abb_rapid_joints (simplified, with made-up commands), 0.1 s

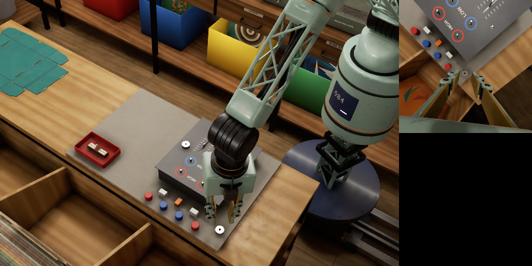R joints -18 47 89 0 44 -49, 851 260 94, -1 -1 -100, -92 40 0, 40. Torso joints 166. Base. Camera 1253 761 1154, -35 -56 -75, -87 49 4
MoveAbsJ [-17.7,47.2,89.1,-0.4,44.2,-48.5], v10, fine, tool0;
g_MoveTo 39.6;
Set_torso [165.6];
Set_base [0.0,0.0,0.0];

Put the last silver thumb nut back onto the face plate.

MoveAbsJ [-17.9,49.1,89.5,0.0,41.6,-52.1], v300, fine, tool0;
